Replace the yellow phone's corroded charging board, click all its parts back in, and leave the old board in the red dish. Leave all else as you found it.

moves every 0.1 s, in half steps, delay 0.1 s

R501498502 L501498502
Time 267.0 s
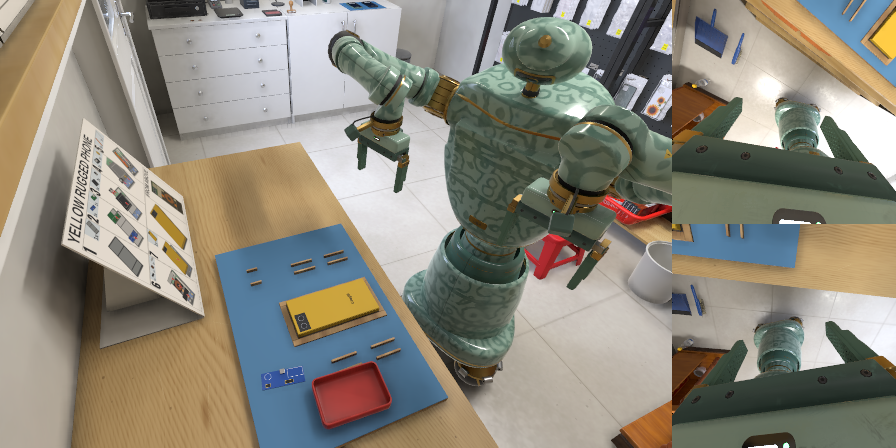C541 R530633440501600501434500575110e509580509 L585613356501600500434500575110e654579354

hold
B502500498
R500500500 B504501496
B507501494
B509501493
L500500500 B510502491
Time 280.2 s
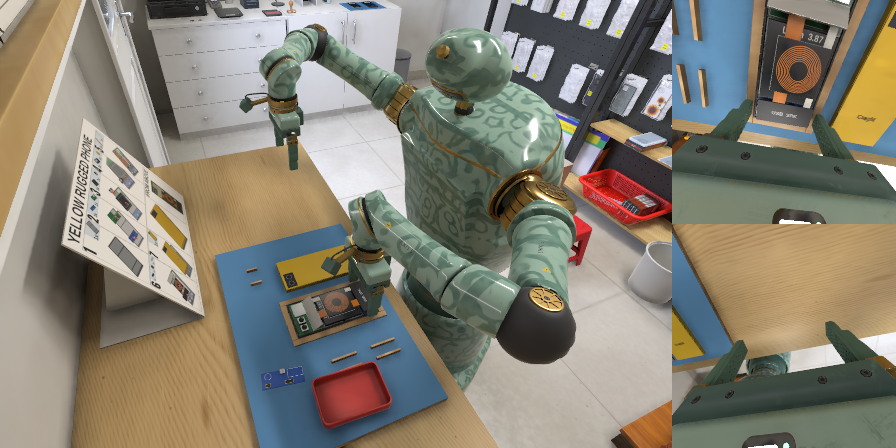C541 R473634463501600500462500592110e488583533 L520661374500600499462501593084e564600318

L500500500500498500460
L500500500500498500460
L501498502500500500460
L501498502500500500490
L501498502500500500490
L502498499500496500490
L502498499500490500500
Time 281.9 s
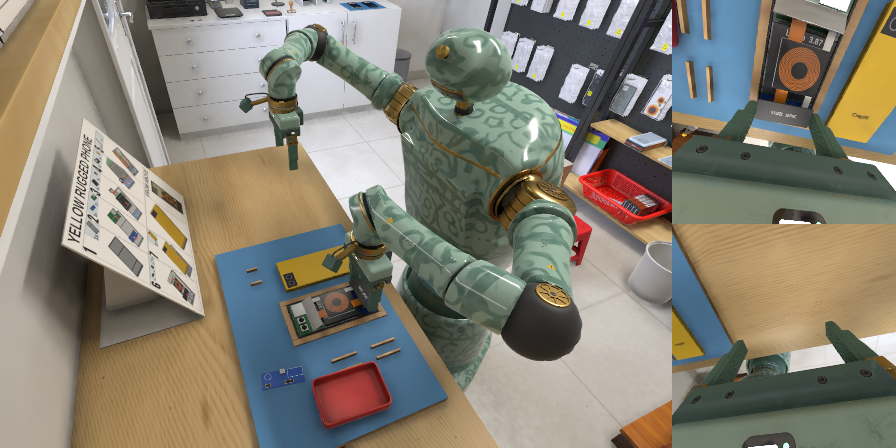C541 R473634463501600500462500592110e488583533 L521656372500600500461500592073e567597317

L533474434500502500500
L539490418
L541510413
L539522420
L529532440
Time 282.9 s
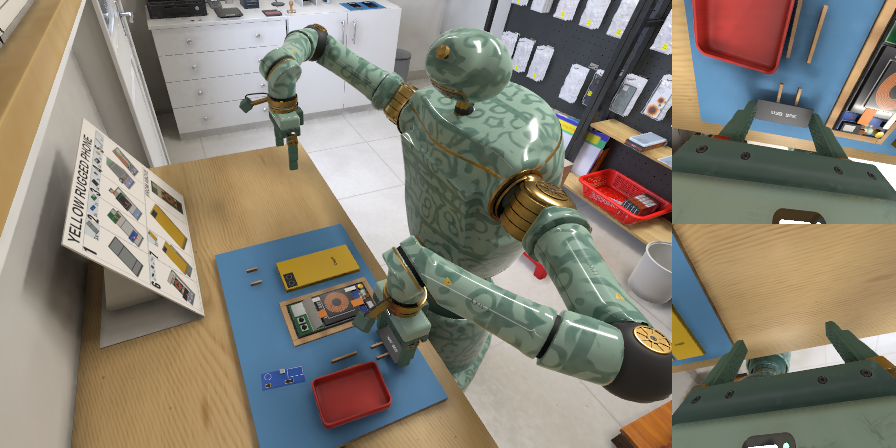C541 R473634463501600500462500592110e488583533 L533662346500600500462500592073e594606309

hold
L500500500
hold
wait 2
L500482503
L494466508
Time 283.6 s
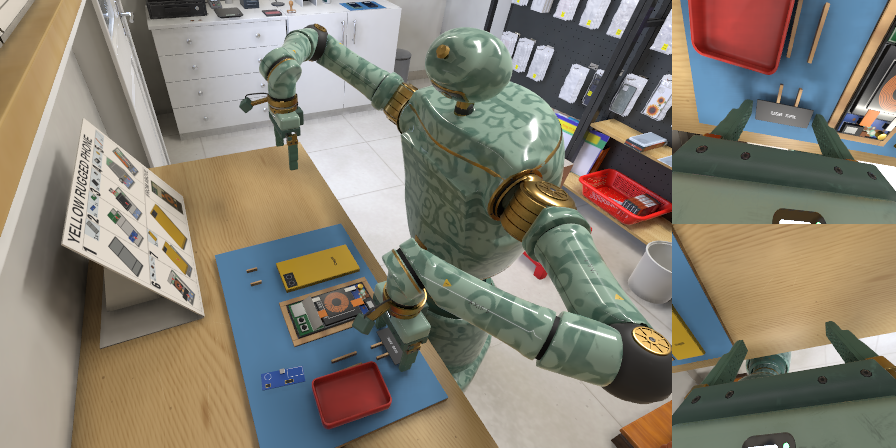C541 R473634463501600500462500592110e488583533 L532661347500600500462500592084e594606309

L471458525
L449458545500500500482
L435470557
L431482564
L429492565
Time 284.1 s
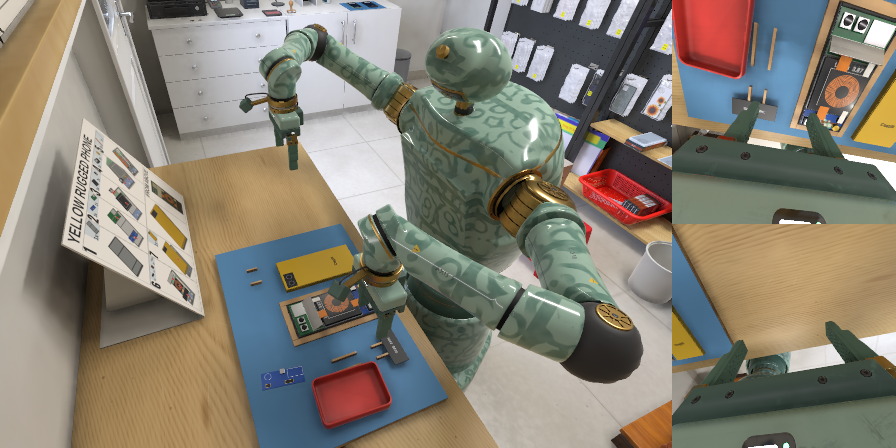C541 R473634463501600501462500592110e488583533 L519652358501600500462501592066e575598314

L432500562
L447508549
L462512533
L480514517
L494512505
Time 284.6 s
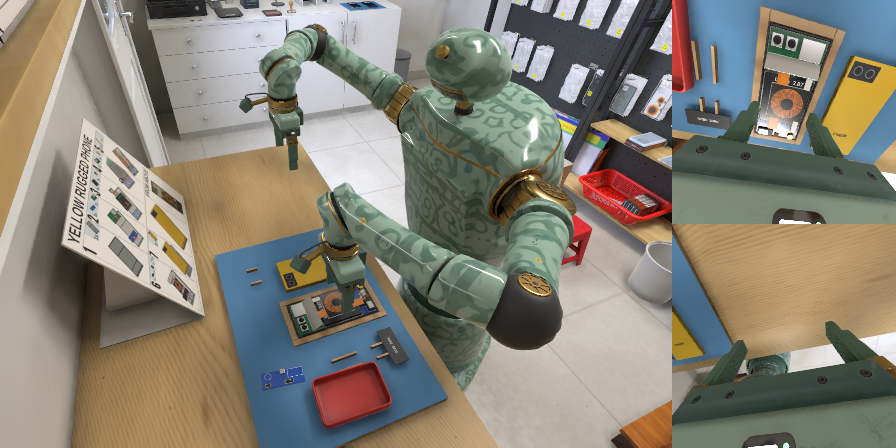C541 R473634463501600500462500592110e488583533 L507654369501600500462501592066e560597321

hold
hold
hold
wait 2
L501510502
L500520500
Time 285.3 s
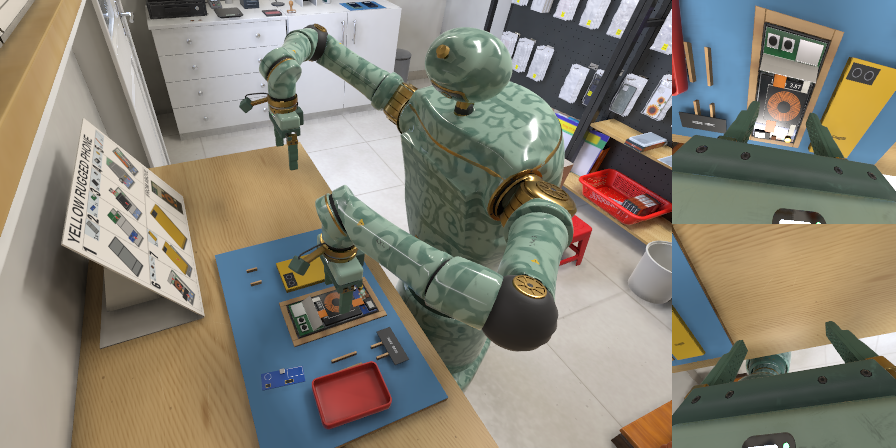C541 R473634463501600500462500592110e488583533 L506656369500600500462500592066e559598321

L500522500
L500518500
L501512502
hold
hold
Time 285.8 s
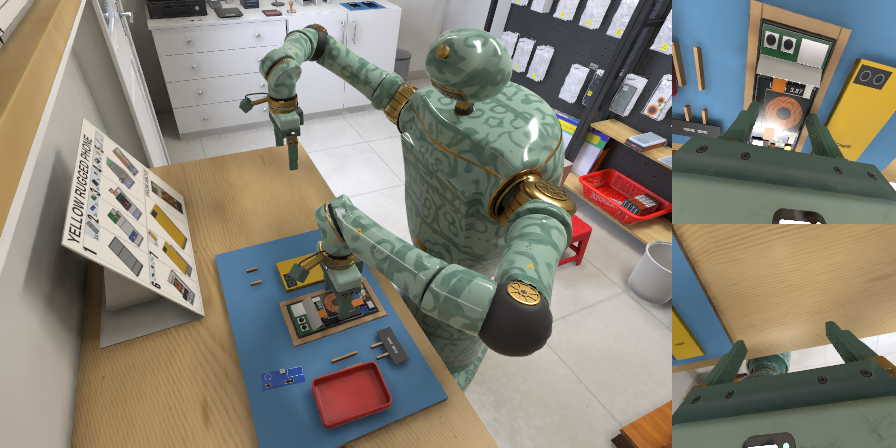C541 R473634463501600500462500592110e488583533 L506660369500600500462500592066e559601321

L500500500498500501460
L500500500498500501460
L501500502500500500460
L503500500500500500490
L503498500500498500490
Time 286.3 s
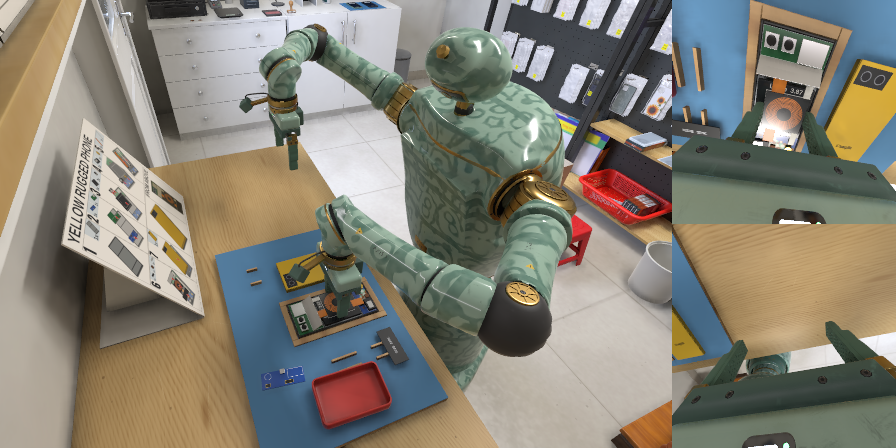C541 R473634463501600500462500592110e488583533 L506660369500600499462500592055e559601321

L503498500500494500490
L501498502500490500500
L500498500500490500500
L500496500501492502500
L500498500501494502500
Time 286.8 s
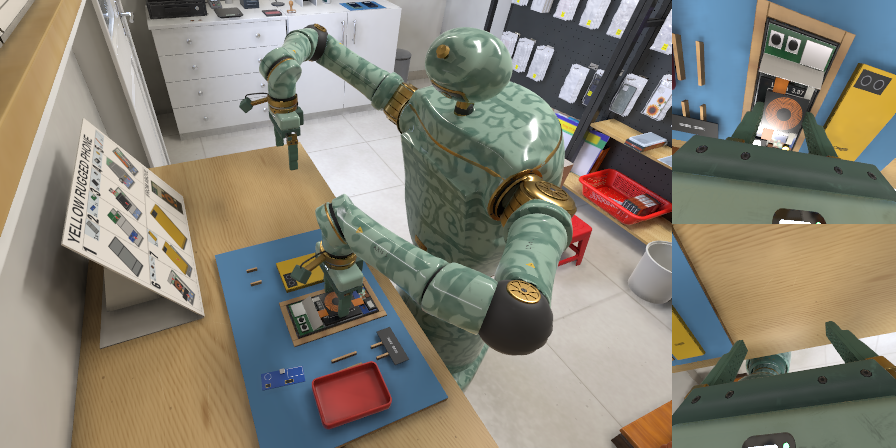C541 R473634463501600500462500592110e488583533 L506660369500600500455500589055e559600321

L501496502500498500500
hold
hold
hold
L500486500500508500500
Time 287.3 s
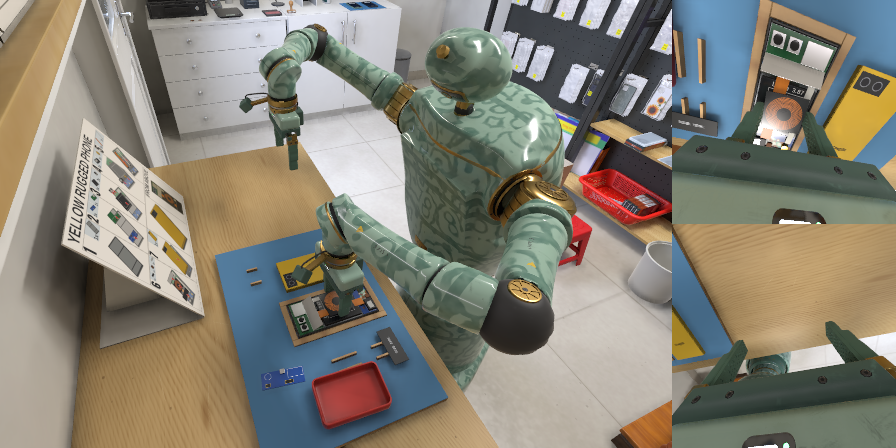C541 R473634463501600500462500592110e488583533 L506660369500600500454500589055e559600321

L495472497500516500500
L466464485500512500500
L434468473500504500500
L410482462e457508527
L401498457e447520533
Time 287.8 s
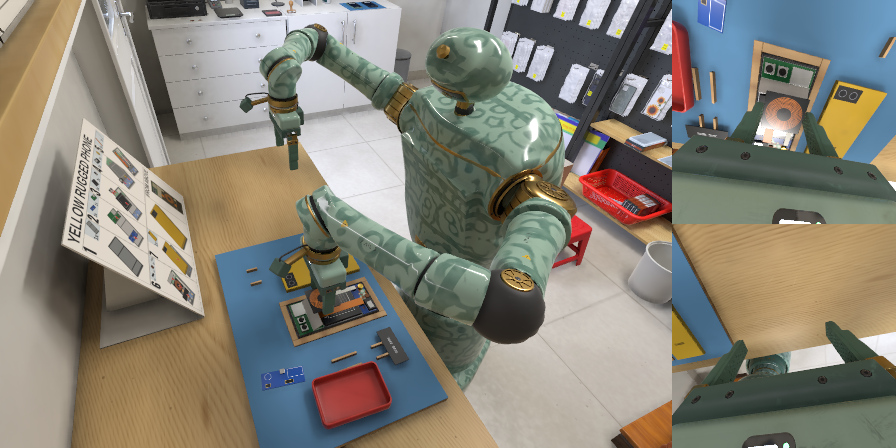C541 R473634463501600500462500592110e488583533 L493653364501600500462500592056e553598325

L401516457
L406528460
L426534467
L450538477
L474532488
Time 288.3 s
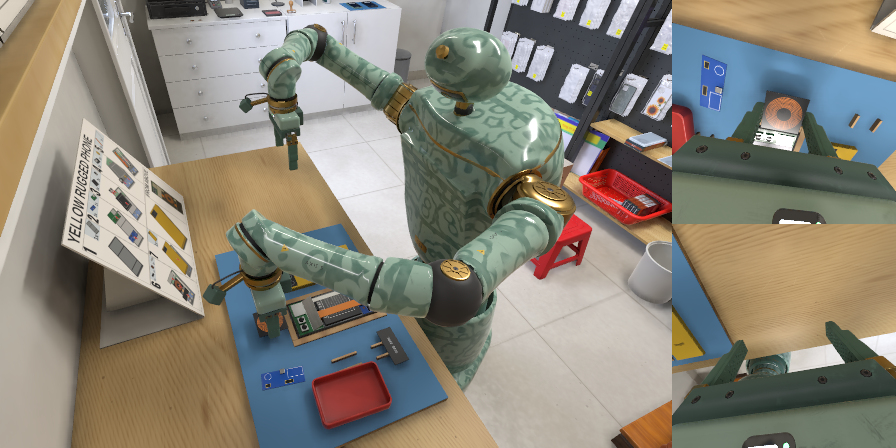C541 R473634463501600500462500592110e488583533 L472660355501600501461500592055e541606335

L492524497
L500512500
L503508500498500501511
hold
hold
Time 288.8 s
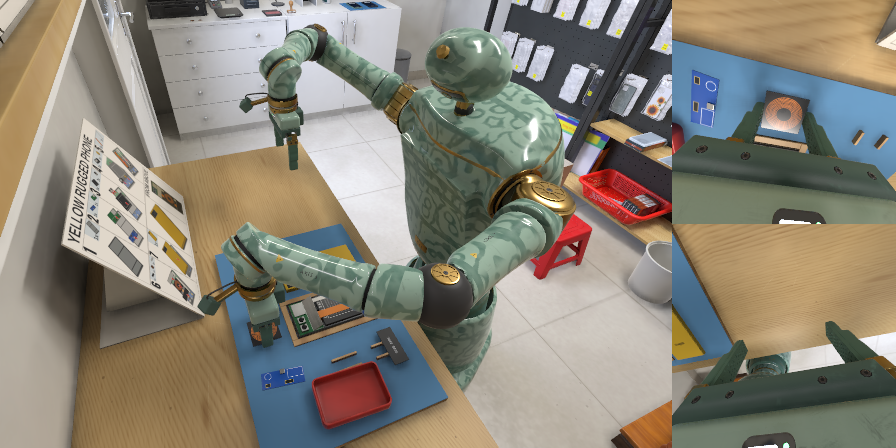C541 R473634463501600500462500592110e488583533 L471664355500600500462500592066e540608335

hold
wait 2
L503482500
L511466504
L539456514
L566454524500500500518
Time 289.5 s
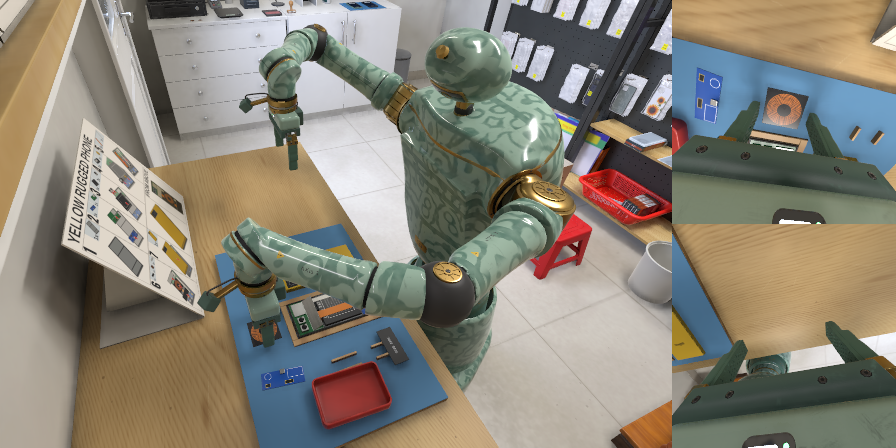C541 R473634463501600500462500592110e488583533 L472659355499600500461500592066e543604333

L583466531
L586482534
L572498527
L551506519
L528512510
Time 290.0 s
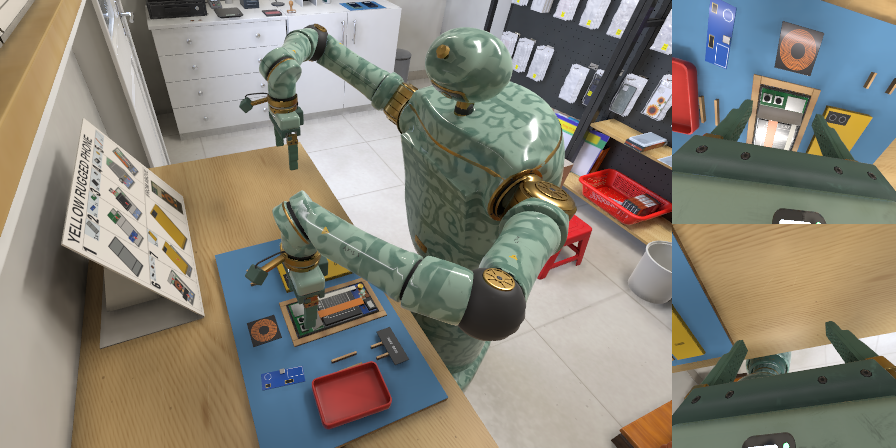C541 R473634463501600500462500592110e488584533 L492654362498600499461500592084e554600324

L511512504
hold
hold
hold
hold
hold
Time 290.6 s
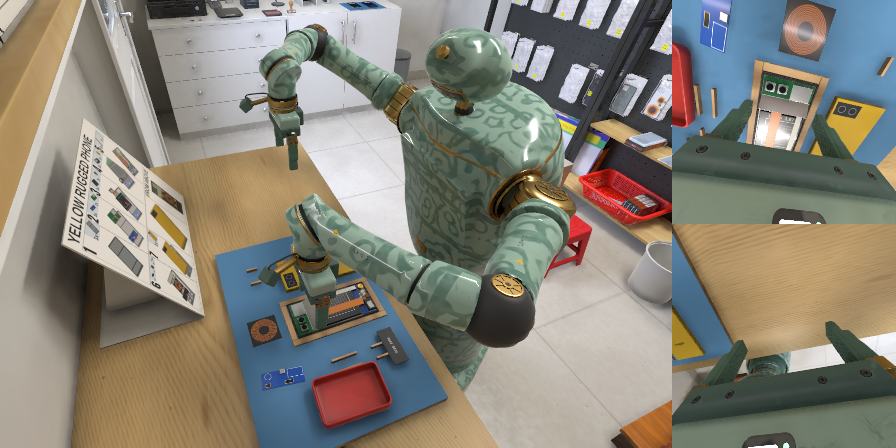C541 R473634463501600500462500592110e488583533 L494656363499600499461500592084e554600324

L500510503502500499500
L500520503
L500522500
L500518500
L501512502
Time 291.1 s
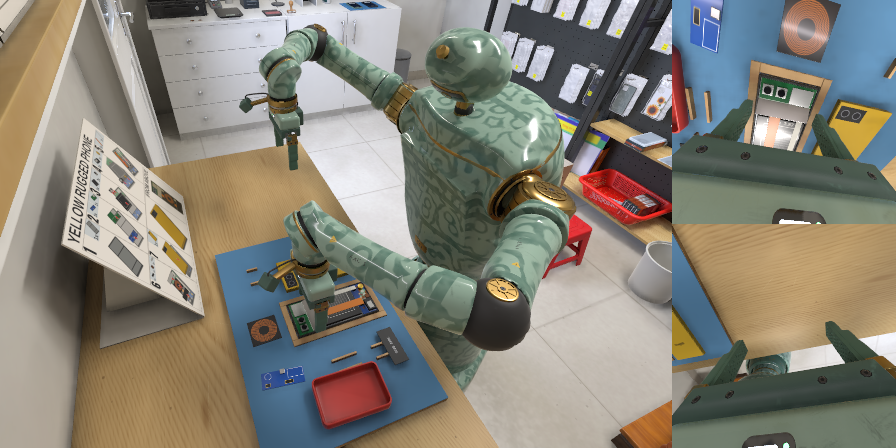C541 R473634463501600500462500592110e488583533 L494660363500600500461500592084e554603323

hold
hold
L502500499500500500460
L500500500500500500460
L501498502500500500460
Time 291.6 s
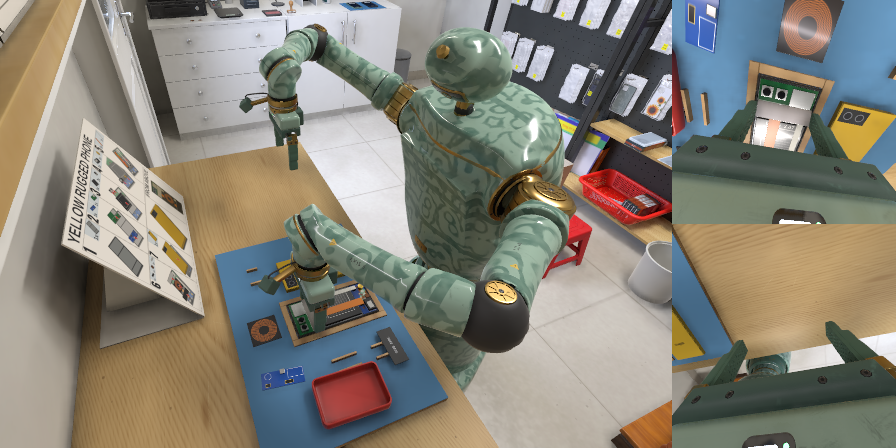C541 R473634463501600500462500592110e488583533 L494661363500600500461500592073e554603323

L501498502500500500490
L501498502500500500490
L500498500500496500490
L500498500500490500500
L502496499500490500500
L502496499500490500500
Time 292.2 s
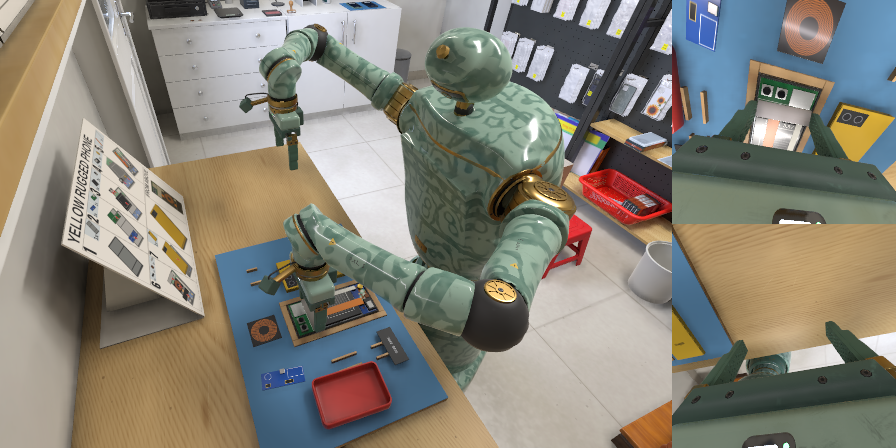C541 R473634463501600500462500592110e488583533 L494661364501600500457500590073e554603324

hold
L500498500
hold
L501498502
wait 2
L500488500500508500500
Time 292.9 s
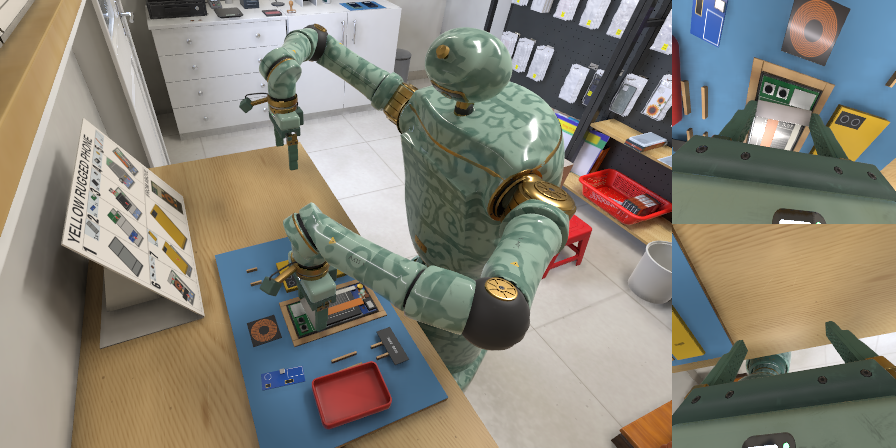C541 R473634463501600500462500592110e488583533 L494660363501600500454500589073e554602324

L497476503500516500500
L482466516500512500500
L461464532
L439472546
L427486553
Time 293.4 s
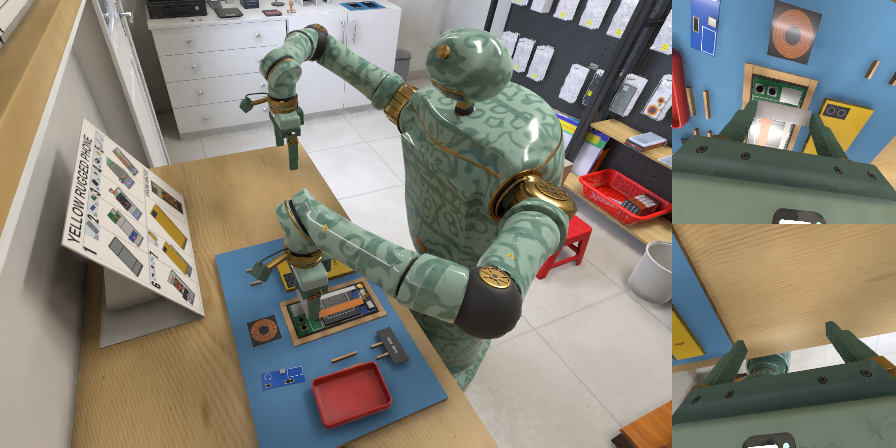C541 R473634463501600500462500592110e488583533 L488653368501600500461500592073e546598331

L424498556
L424506556
L424514556
L429522552
L446530539
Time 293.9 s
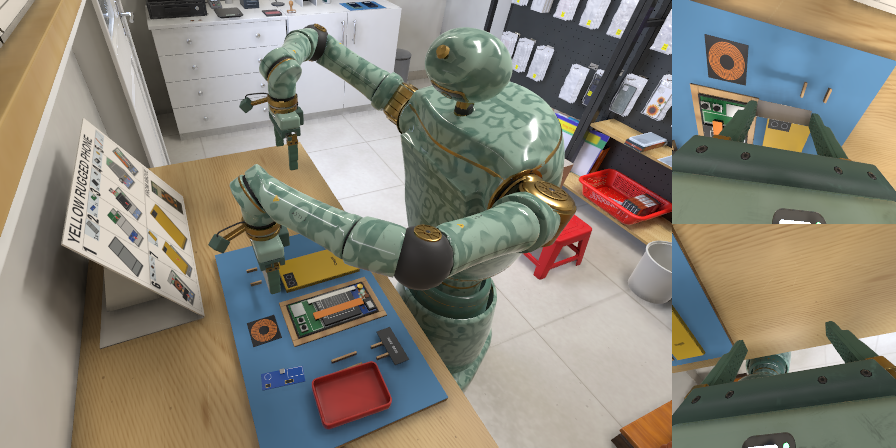C541 R473634463501600501462500592110e488583533 L467655383502600501461500592073e529601352

L466532525
L484528512
L495520504
L501514502
L502512499500502500511
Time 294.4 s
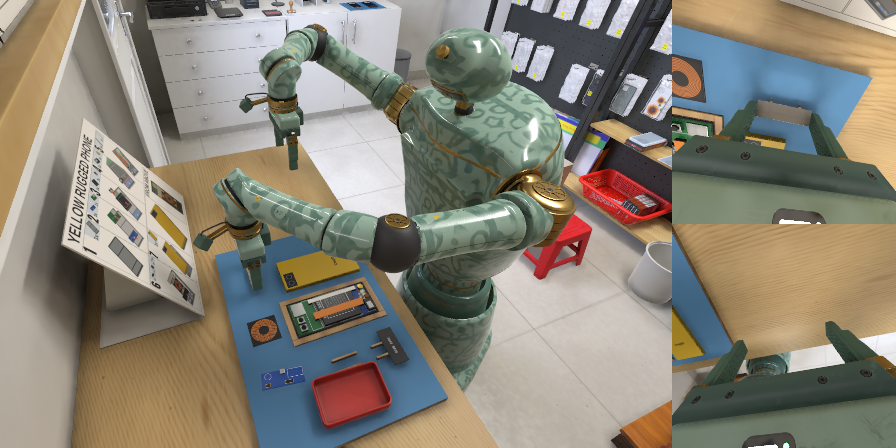C541 R473634463501600500462500592110e488583533 L461661387501600500461500592073e526605358

hold
hold
hold
R503496500
L501498502
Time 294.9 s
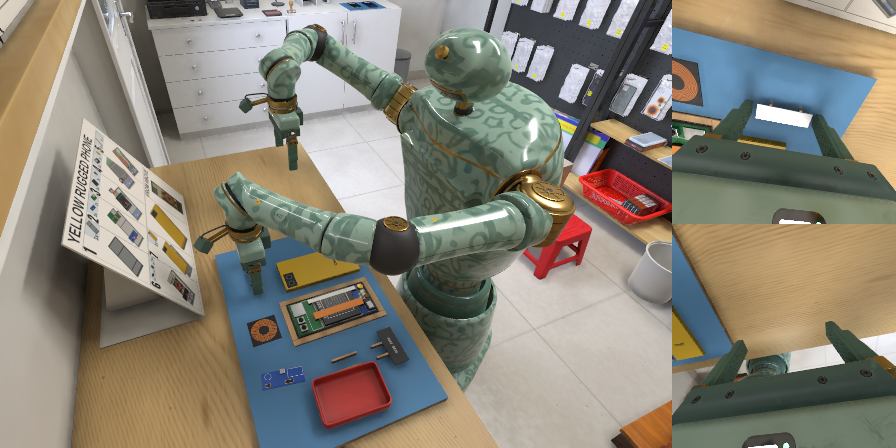C541 R473634463501600500462500592110e488583533 L461663387501600500462500593084e526606358

hold
hold
hold
L504482499
L512466495
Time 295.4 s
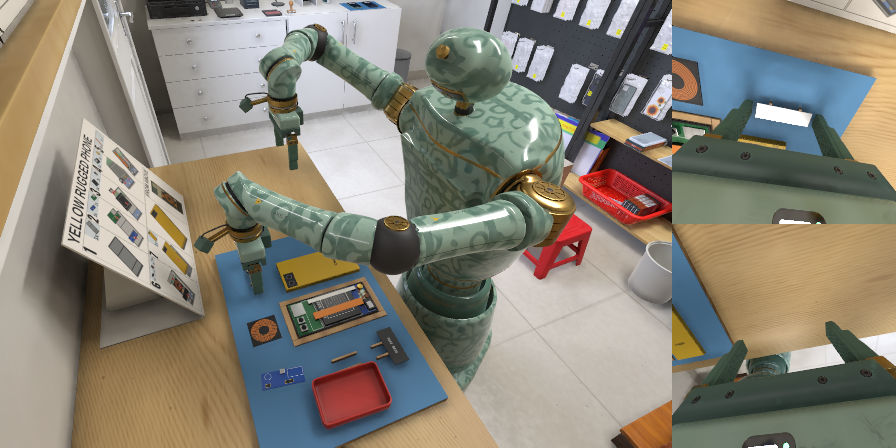C541 R473634463501600500462500592110e488583533 L461662387501600500462500593084e526606358

L537458481
L562460464500498500460
L579470454500498500460
L587484450500500500460
L588496452502500499468
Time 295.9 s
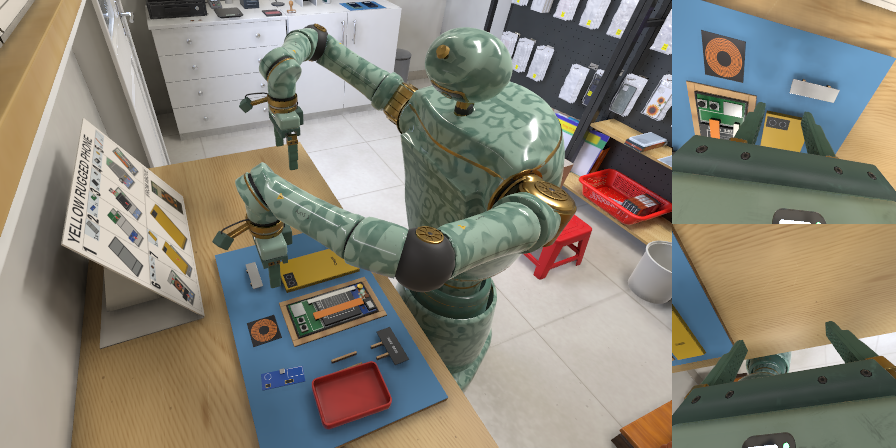C541 R473634463501600500462500592110e488583533 L477653378499600500462500592042e538599340

L584504453
L566510463500500497500
L547514475
L526514488
L510512496
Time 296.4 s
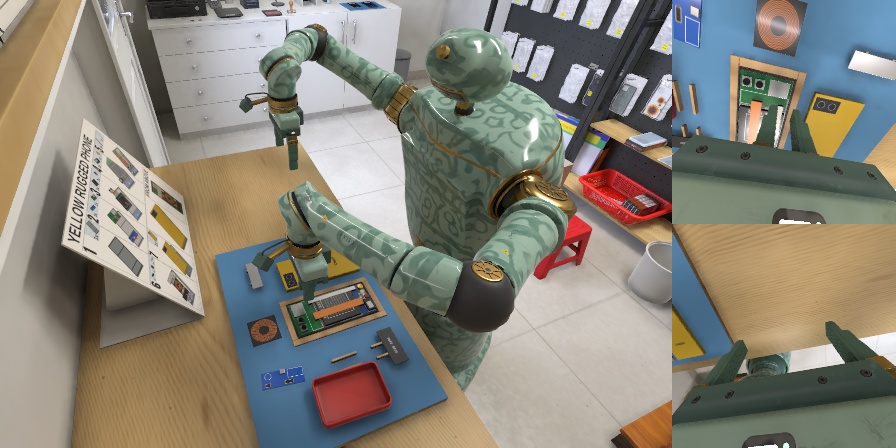C541 R473634463501600500462500592110e488583533 L492656370500600500462500592019e550599327

L502508499
hold
hold
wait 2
L500510500
L500520500
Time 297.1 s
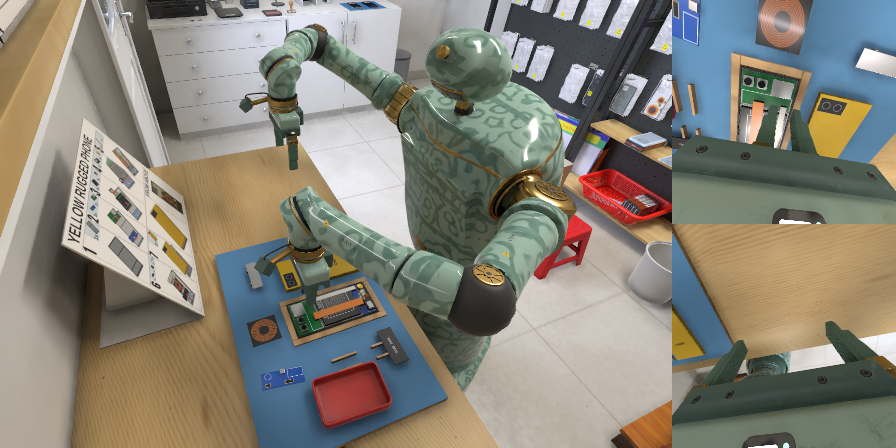C541 R473634463501600500462500592110e488583533 L492657370500600500462500592019e550600327

L502522499
L503518500
L503510500
L501504502
hold
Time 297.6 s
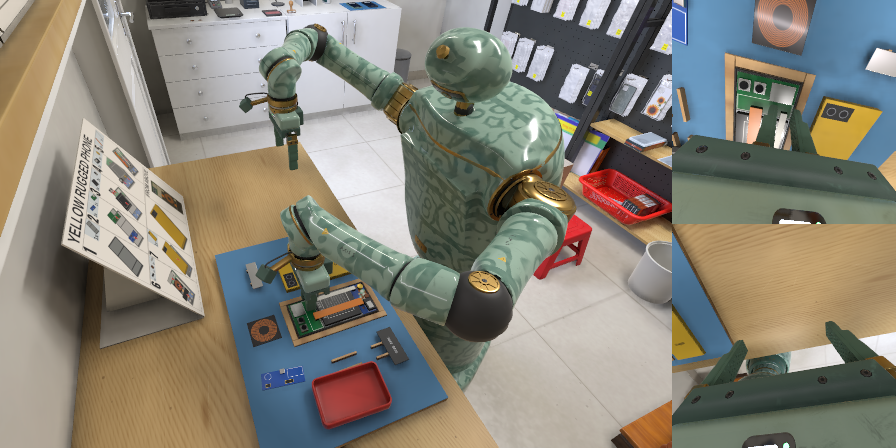C541 R473634463501600500462500592110e488583533 L492662370500600500462500592019e549603327

L500500500
L500498500500500500481
hold
hold
hold
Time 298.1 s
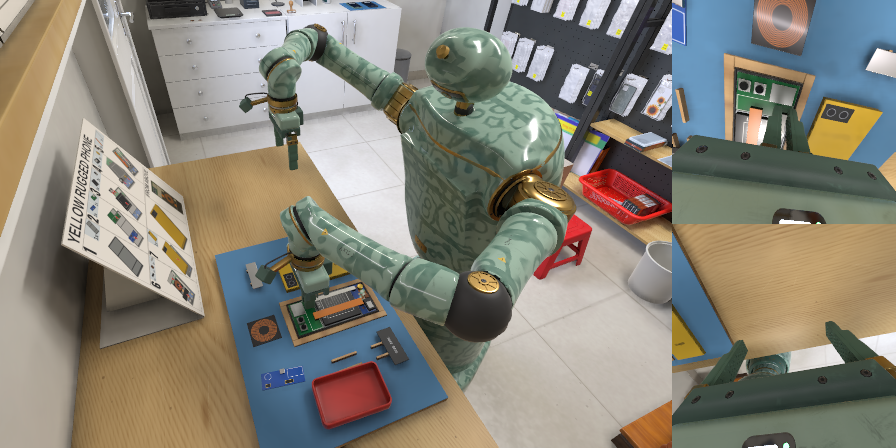C541 R473634463501600500462500592110e488583533 L492662370500600500462500592008e549603327

L503500500500498500500
L502498499500496500500
L502498499500494500500
L502498499500492500500
L503496497500492500500
hold
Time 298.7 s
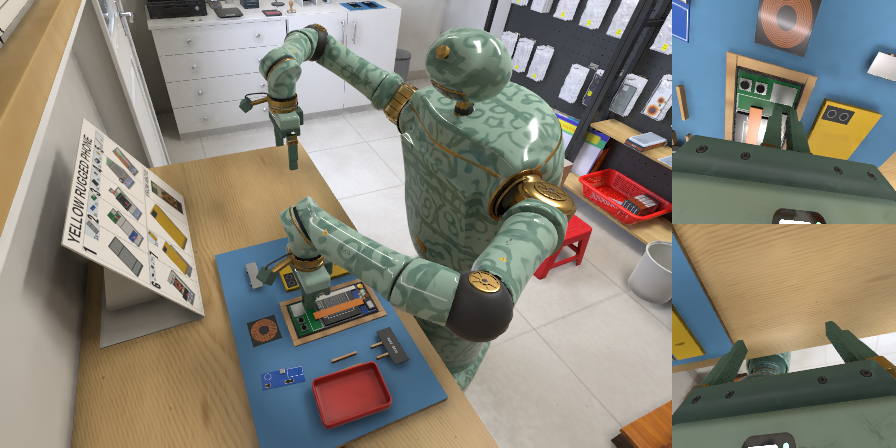C541 R473634463501600500462500592110e488583533 L492662369500600500457500590008e550602327

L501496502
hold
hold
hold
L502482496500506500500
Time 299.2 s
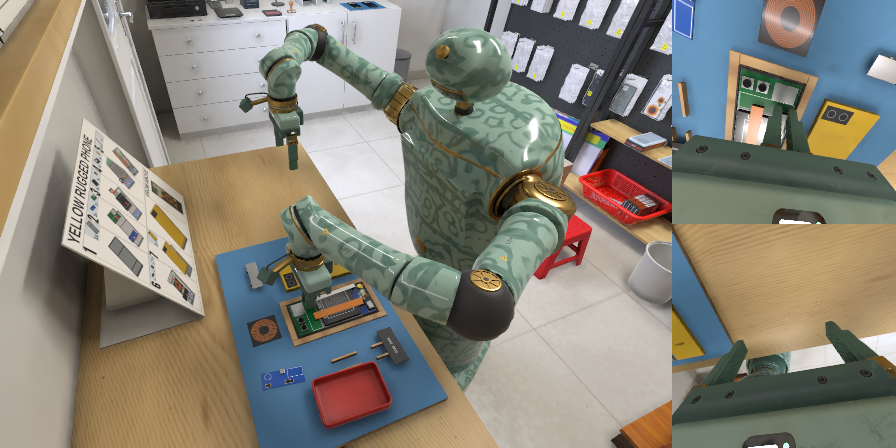C541 R473634463501600500462500592110e488583533 L492661369500600500456500590008e550602327

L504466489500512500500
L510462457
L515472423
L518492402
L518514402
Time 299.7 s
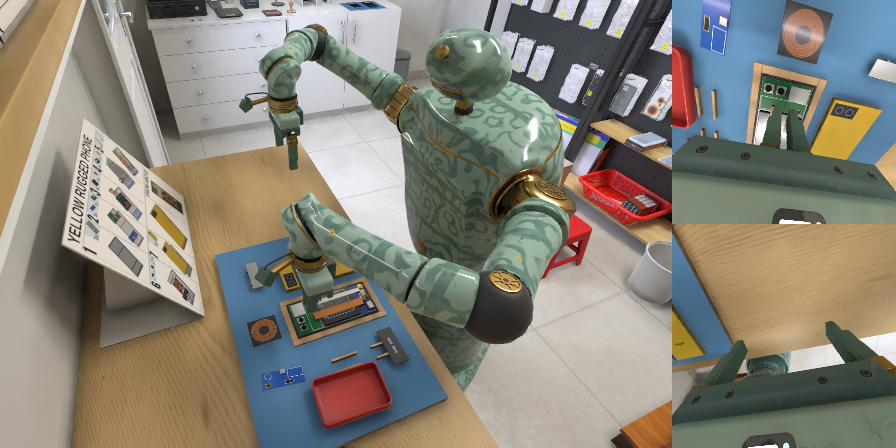C541 R473634463501600500462500592110e488583533 L494654358500600501461500592009e558600321

L515530423
L510536448
L504530475
L502520493
L501512502
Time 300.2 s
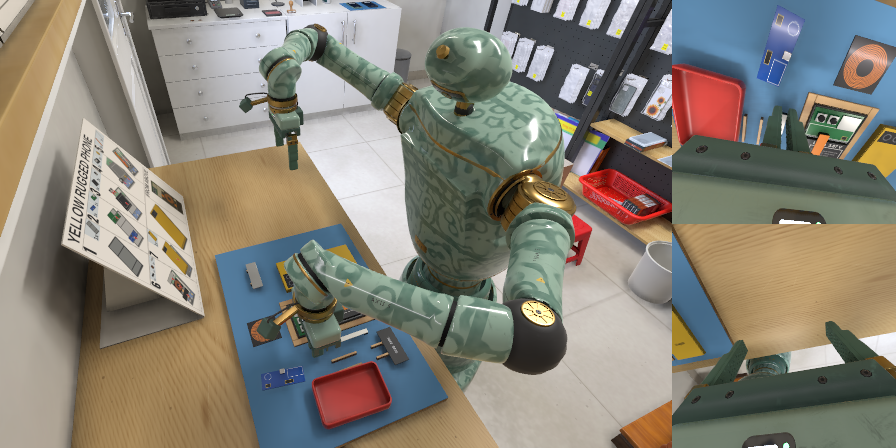C541 R473634463501600500462500592110e488583533 L497661343501600500461500592008e564605317

L501508502500502500511
hold
hold
hold
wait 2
L502480506
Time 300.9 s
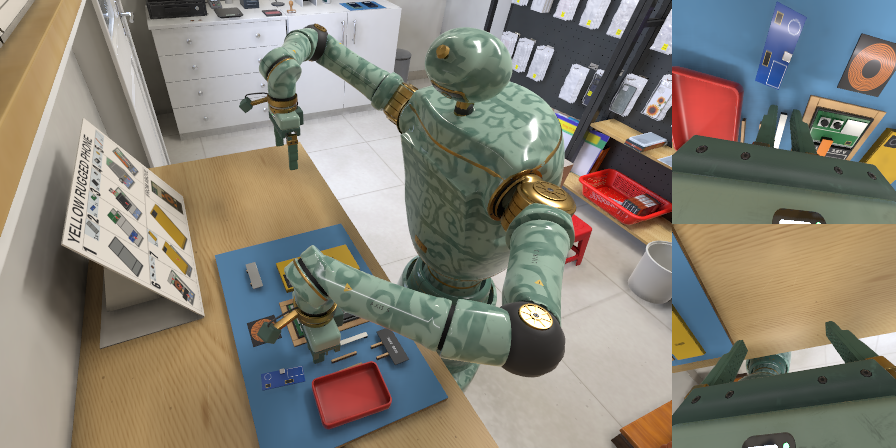C541 R473634463501600500462500592110e488583533 L497664343501600500462500592019e563607317

L500460518
L497454551
L495464582500498500507
L495482582
L497498564
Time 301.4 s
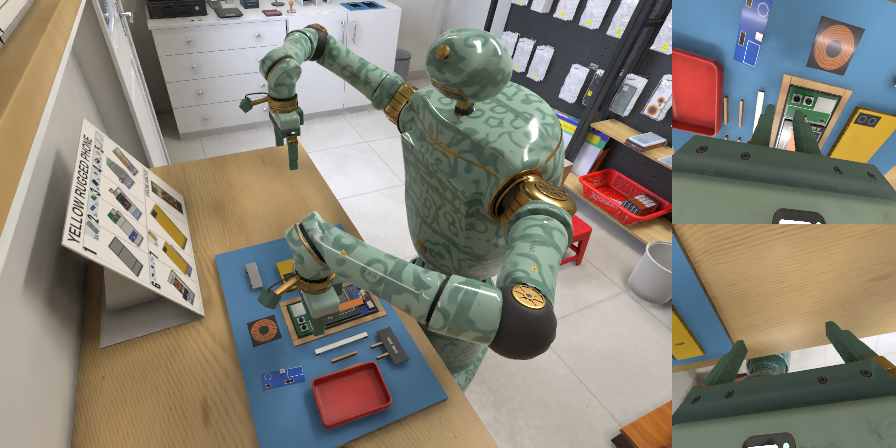C541 R473634463501600500462500592110e488583533 L496655355500600500461500592026e560601320

L499508533
L499508511e494510502
L501506502e497512500
hold
hold
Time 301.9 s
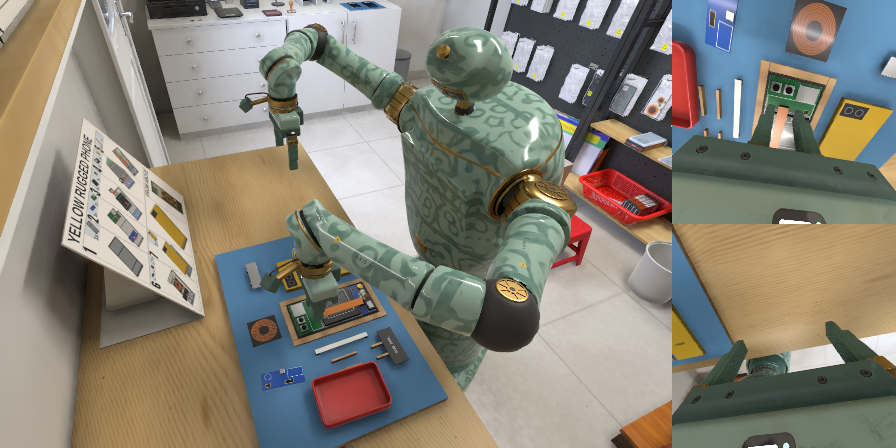C541 R473634463501600500462500592110e488583533 L496657361501600500461500592026e556601322

L500498500
hold
hold
L500510500
L500520500
L501520502
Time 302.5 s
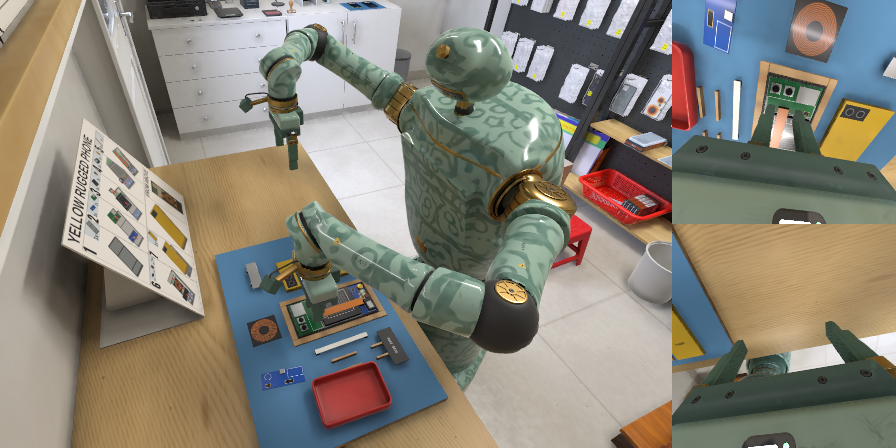C541 R473634463501600500462500592110e488583533 L495659361501600500461500592026e555603322

L501516502
L500510500
L502506499
hold
hold
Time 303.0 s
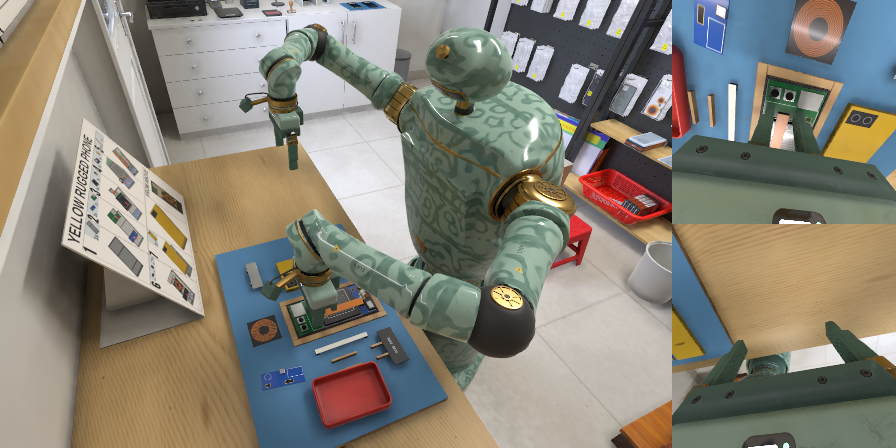C541 R473634463501600500462500592110e488583533 L495662361501600500461500592026e555604322

L501498502498500501474
hold
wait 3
L502498499500498500500
L502498499500494500500
L502496499500492500500
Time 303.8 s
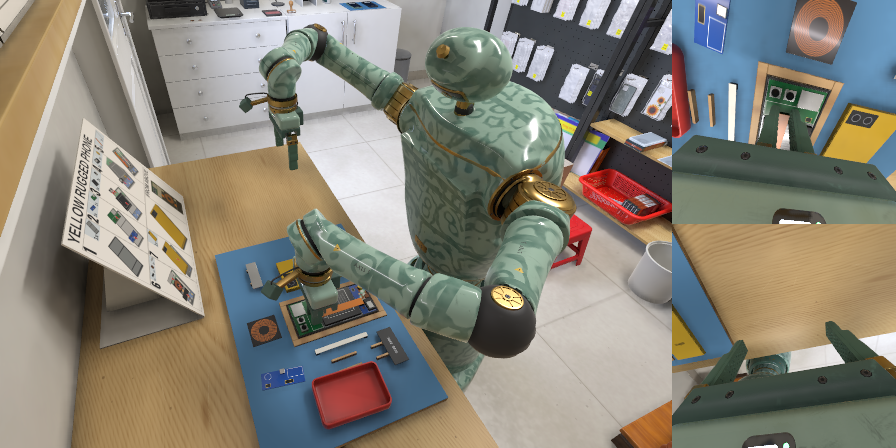C541 R473634463501600500462500592110e488583533 L495662361500600500460500592015e556604322

L502496499500494500500
L502496499500496500500
hold
L501496502
hold
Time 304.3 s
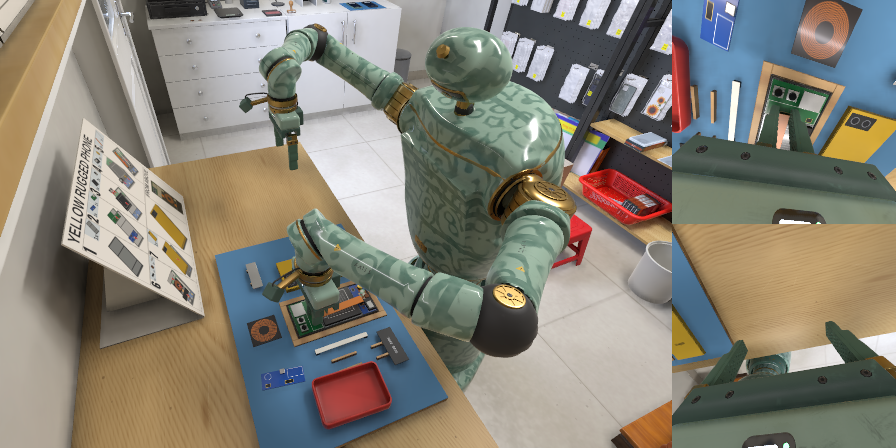C541 R473634463501600500462500592110e488583533 L496661361500600500456500590015e556603322

hold
hold
L500482503500506500500
L495468512500512500500
L484464543
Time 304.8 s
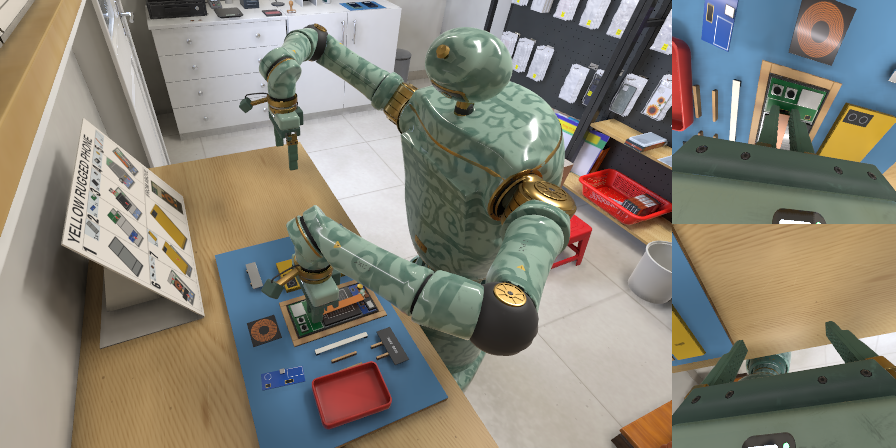C541 R473634463501600500462500592110e488583533 L495657362500600500460500592015e555602323

L473470575
L463480594
L460492599500502500500
L460502599
L461510598
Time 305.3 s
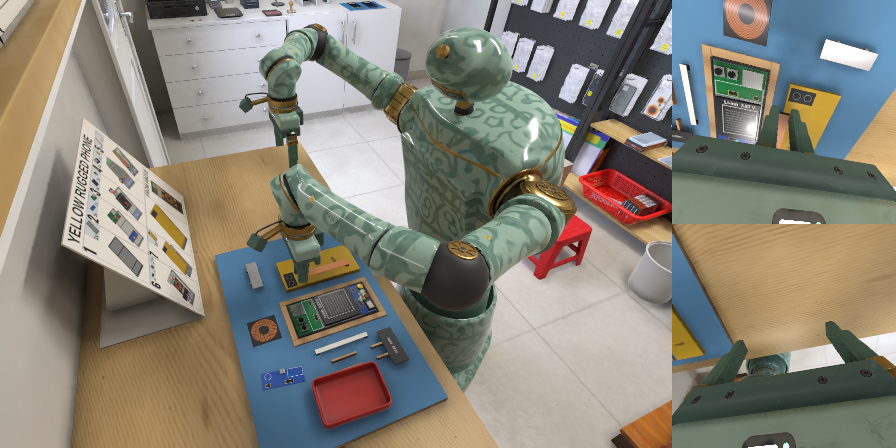C541 R473634463501600501462500592110e488583533 L485654385501600499462501592015e539597339

L461516598
L463522594
L471530573
L481534548
L491528524
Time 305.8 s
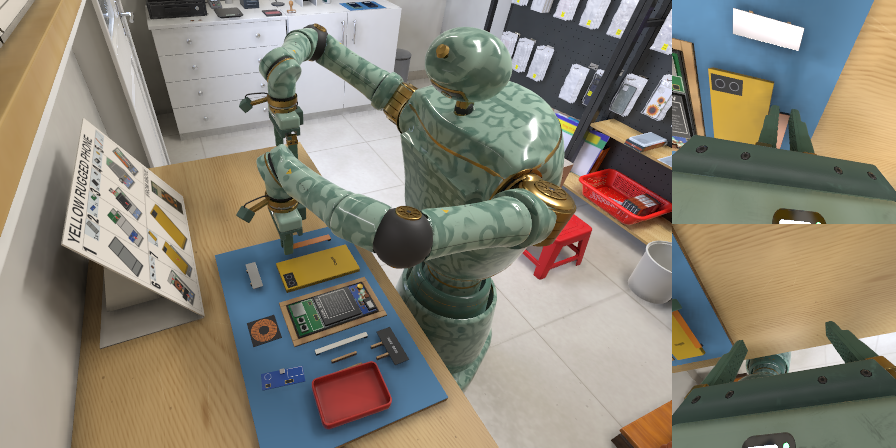C541 R473634463501600500462500592110e488583533 L477660407501600500462501592015e527600356

L498522507
L500514500
L500508500500500500511
hold
hold
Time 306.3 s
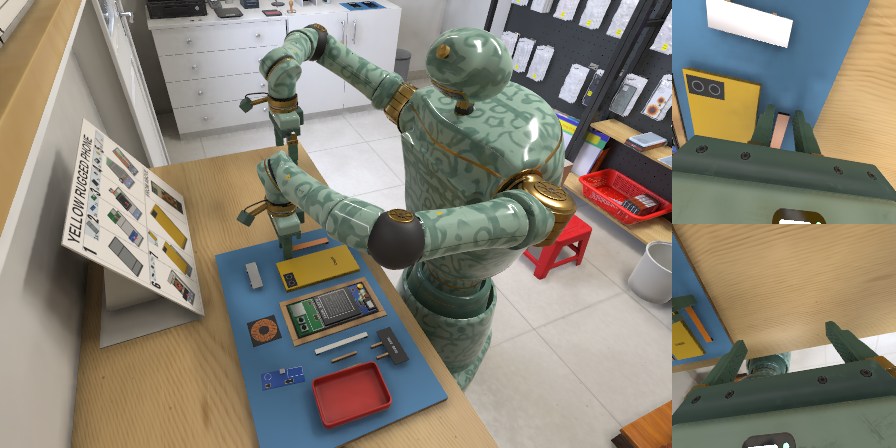C541 R473634463501600500462500592110e488583533 L476664408501600500462501592026e526602357

hold
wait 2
L506482498
L516466491
L541458474
L568462459500500500491e540472436
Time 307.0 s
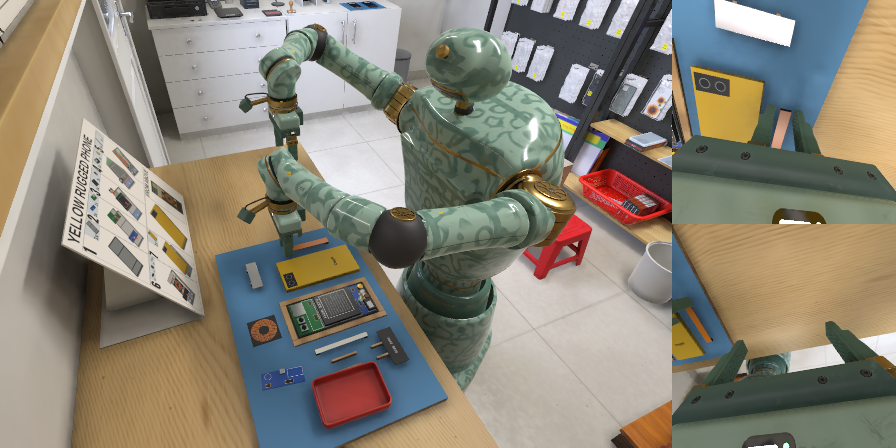C541 R473634463501600500462500592110e488583533 L479659406501600500462501592026e529598353

L583470449e553478421
L587480445
L589488443
L592494444
L590498445500498497500
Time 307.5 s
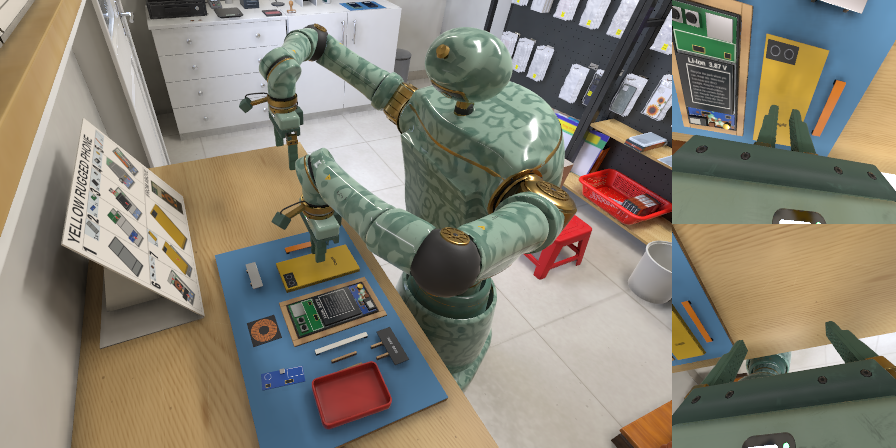C541 R473634463501600500462500592110e488583533 L501653392499600500462500592017e545594333

L587502448
L569508458
L549512471
L525514483
L510512494
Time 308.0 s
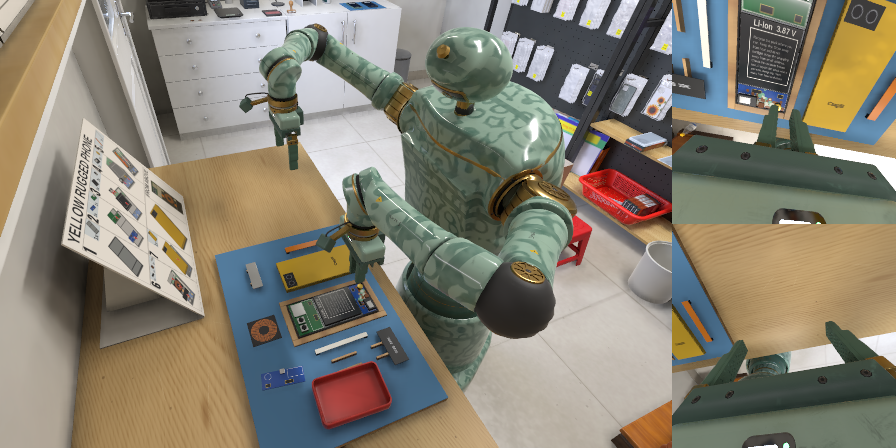C541 R473634463501600500462500592110e488583533 L518655381500600500461500592017e559595322

hold
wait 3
L500500500
hold
hold
hold
